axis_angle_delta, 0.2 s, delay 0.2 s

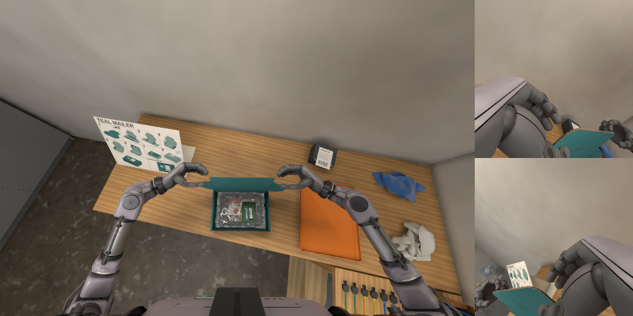R 354 -165 1112, -15 97 -21, 99 15 -2, 30, tips 15 24 124, 22 69 125, 5 69 125, -13 70 122, -33 70 109. L 361 127 1111, -20 -96 -21, -98 20 2, 30, tips 15 -24 124, 23 -70 125, 5 -69 125, -13 -69 122, -33 -71 109. Base. Head 0 69. Camera 216 0 1686, 36 0 -93, 0 -100 0

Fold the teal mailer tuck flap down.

right position: 0.4 3.4 0.0; rotation: 0.17 0.63 0.76 0.7; gripper: 3.0; thumb: 0.0 0.0 0.0; index: 0.0 -0.1 0.0; ring: 0.0 0.0 0.0; little: 0.0 0.0 0.0
left position: 0.1 -3.3 0.0; rotation: 0.00 0.00 1.00 0.5; thumb: 0.0 0.0 0.0; index: 0.0 0.0 0.0; ring: 0.0 0.0 0.0; little: 0.0 0.0 0.0
base: 0.0 0.0 0.0
head: -0.1 0.0
